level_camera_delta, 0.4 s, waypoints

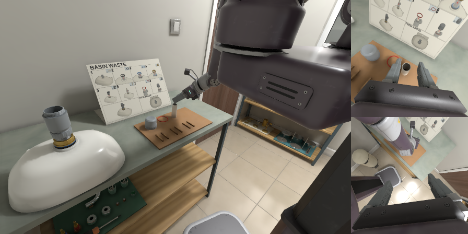R 341 40 688, -42 90 10, -9 -15 98, 94. L 32 335 773, -68 64 35, 45 -1 89, 44. Camera 458, 3 50 86, 100 -6 0

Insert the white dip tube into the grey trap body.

R500500500500500500500 L487535502500507500500
